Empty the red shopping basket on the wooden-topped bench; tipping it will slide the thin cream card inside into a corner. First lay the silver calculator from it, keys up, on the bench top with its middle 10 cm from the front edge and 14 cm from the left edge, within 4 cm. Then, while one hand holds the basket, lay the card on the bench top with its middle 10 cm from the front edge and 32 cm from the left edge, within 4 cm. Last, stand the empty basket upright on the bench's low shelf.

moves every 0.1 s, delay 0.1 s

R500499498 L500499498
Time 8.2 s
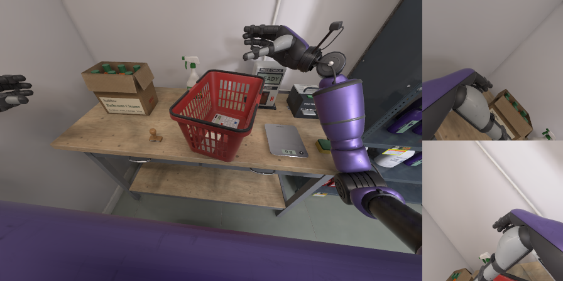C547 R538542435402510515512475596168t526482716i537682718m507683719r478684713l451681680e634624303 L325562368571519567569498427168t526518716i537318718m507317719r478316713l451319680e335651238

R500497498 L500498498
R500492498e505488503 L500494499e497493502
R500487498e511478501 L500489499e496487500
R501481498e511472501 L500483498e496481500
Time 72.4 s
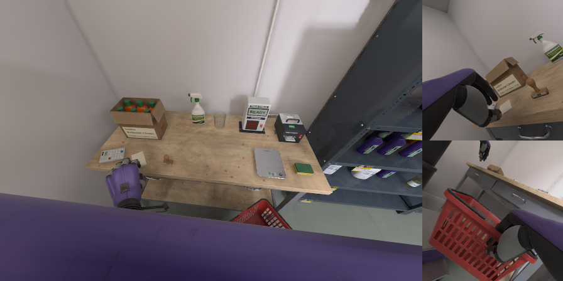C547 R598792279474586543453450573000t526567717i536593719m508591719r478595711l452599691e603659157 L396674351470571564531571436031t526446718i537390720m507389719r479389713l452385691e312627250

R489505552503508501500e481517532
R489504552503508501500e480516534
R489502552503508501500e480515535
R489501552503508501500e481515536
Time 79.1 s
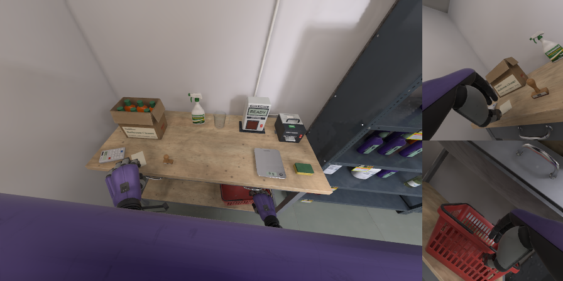C547 R583791353497587549486451586054t526541718i536622719m507622719r478623713l452627691e590672188 L396673351469571564531571437031t526446718i537390720m507389719r479389713l452385691e312627250

R504492452
R504497452e494491472
R504499453e496490475
R503499455e497491477
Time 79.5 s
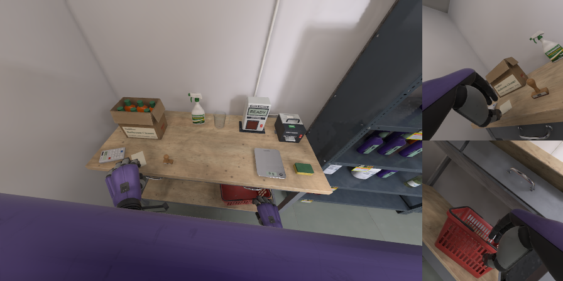C547 R585787333497586551486450585054t526541718i536622719m507622719r478623713l452627691e587667171 L396673351469571564531571437031t526446718i537390720m507389719r479389713l452385691e312627250

R502500462e498492482
R501501471e501495488
R501501484e503499497
hold
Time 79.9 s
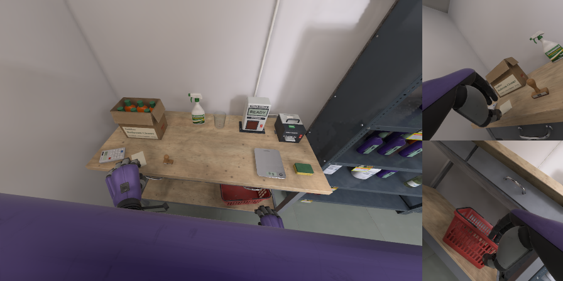C547 R586786318497586551486449585054t526541718i536622719m507622719r478623713l452627691e584663162 L396673351470571564531571436031t526446718i537390720m507389719r479389713l452385691e312627250

hold
hold
hold
R500499499
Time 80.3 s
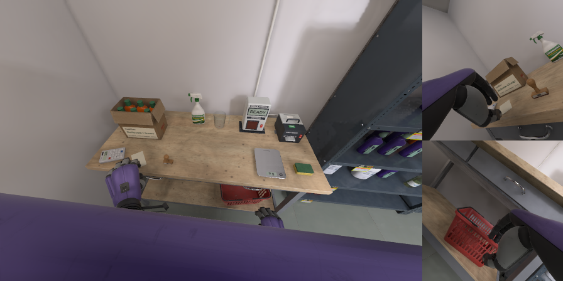C547 R586787318496586551486449585054t526541718i536622719m507622719r478623713l452627691e584663162 L396673351470571564531571436031t526446718i537390720m507389719r479389713l452385691e312627250

hold
R500500499
hold
hold
